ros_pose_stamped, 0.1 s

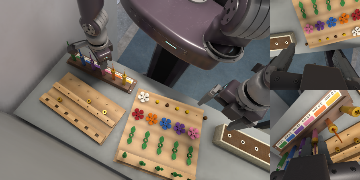R 301 -111 117, -1 -1 -100, 22 98 -1, 17. L 208 313 246, 0 1 -100, 0 -100 -1, 94. Base. Camera 499 199 663, -36 -23 -91, -70 71 10
right_pose: {position: {x: 0.3011, y: -0.1112, z: 0.1170}, orientation: {x: -0.108, y: -0.994, z: 0.003, w: 0.006}}
right_gripper: {position: 0.0169}
left_pose: {position: {x: 0.2082, y: 0.3129, z: 0.2463}, orientation: {x: -1.000, y: 0.000, z: 0.001, w: 0.003}}
left_gripper: {position: 0.0940}
base: {forward: 0.0000, left: 0.0000, turn_left: 0.000}

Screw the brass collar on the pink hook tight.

right_pose: {position: {x: 0.3009, y: -0.1110, z: 0.1165}, orientation: {x: -0.216, y: -0.976, z: 0.003, w: 0.006}}
right_gripper: {position: 0.0000}
left_pose: {position: {x: 0.2080, y: 0.3129, z: 0.2463}, orientation: {x: -1.000, y: 0.000, z: 0.001, w: 0.003}}
base: {forward: 0.0001, left: 0.0000, turn_left: 0.000}
